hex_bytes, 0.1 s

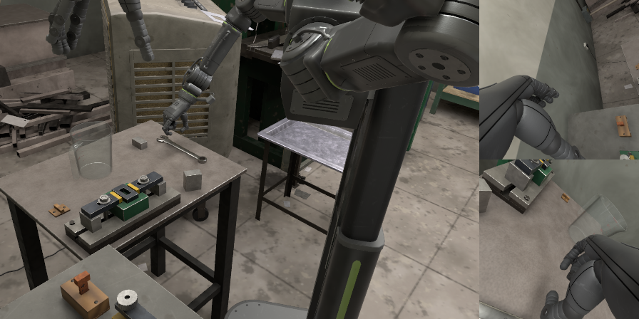R -157 686 1250, -1 100 0, -76 -1 -65, 20, tips 13 15 91, 14 60 91, 5 36 63, -8 34 55, -17 33 50. L -146 167 508, 0 100 0, 99 0 -16, 81, tips 13 10 103, 18 -89 104, 3 -90 105, -11 -90 102, -24 -88 86. Base. Camera 1548, 4 52 85, 100 -8 0

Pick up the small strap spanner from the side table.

7B478D854802801792D4F8008008007FF8148018007FB7F1800800800800800800800800800800800800000800800800800800800800800800800800800800800800800800800
